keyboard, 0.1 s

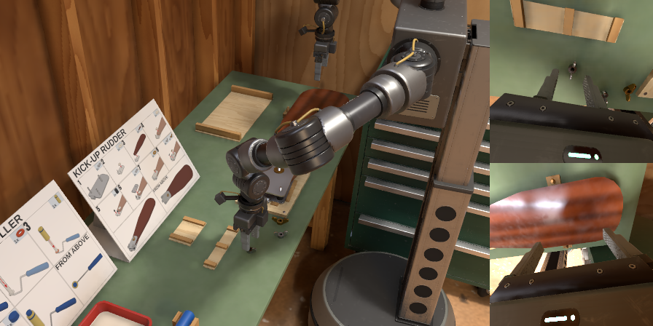R 283 921 1832, 0 100 0, 32 0 95, 110. L 20 1076 1107, 0 100 0, 47 0 88, 46. Base. Camera 1124, 0 59 81, 100 0 0

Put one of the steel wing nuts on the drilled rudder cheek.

L> a1 f5 w1 e1 x6
